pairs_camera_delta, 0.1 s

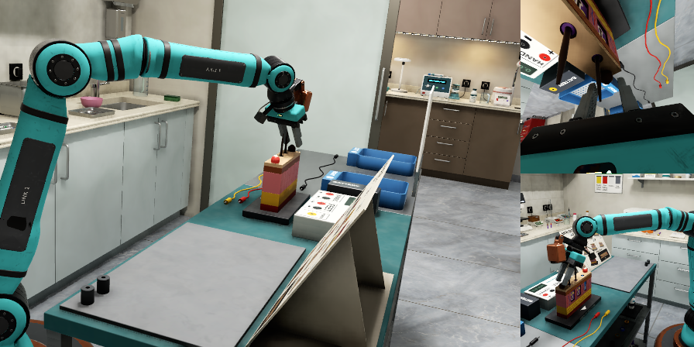R 95 -96 1571, 24 77 60, -76 -23 60, 34. Camera 480, 10 -96 -25

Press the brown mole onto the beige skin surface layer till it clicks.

position x=+0 y=-49 z=-17 rotation rx=-0.2 ry=+1.9 rz=+0.6
